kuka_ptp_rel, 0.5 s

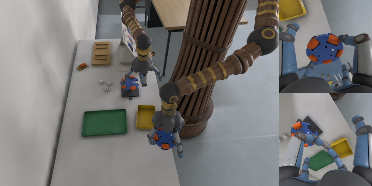R joints 40 45 -93 97 44 -93 7, 598 -87 149, 0 1 -100, 65 76 1, 29, tips 0 -24 162, 116 0 177, 0 25 162, -116 0 177. L joints 28 65 -96 58 64 -74 13, 818 238 151, 6 12 -99, -92 39 -1, 115, tips 0 68 179, 115 0 177, 1 -67 178, -116 0 177. Torso joints 581. Base. Camera 1269 424 991, -52 -41 -75, -63 77 2

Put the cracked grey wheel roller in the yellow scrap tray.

R: PTP_REL {A1 3.01, A2 -0.37, A3 -1.37, A4 2.66, A5 -0.45, A6 -0.19, A7 -0.19}
R: GRIP(14.7)
L: PTP_REL {A1 0.96, A2 0.44, A3 -0.65, A4 3.96, A5 -1.04, A6 -1.37, A7 2.99}
L: GRIP(100.0)
SET_base({forward 34.0, left 38.6, turn_left 6.16})
